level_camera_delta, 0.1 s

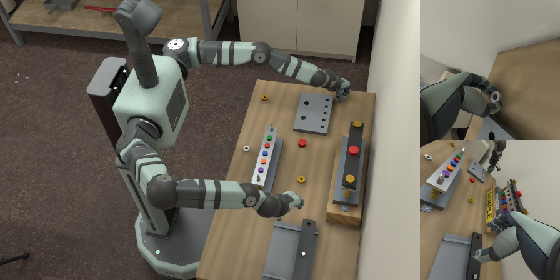R 77 1305 718, 0 100 0, 72 0 69, 58, tips 13 4 105, 17 74 105, 3 75 106, -10 75 102. L 359 1447 1300, 1 100 1, -73 1 -68, 19, tips 13 -23 104, 20 -56 105, 5 -54 105, -8 -34 55. Base. Camera 1461, -10 78 61, 99 13 0

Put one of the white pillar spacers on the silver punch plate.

R500500500500500500501t500500500i500500500m500500500r500500500 L498493499500500500482t501490498i499505499m500505498r500500497 B500500500
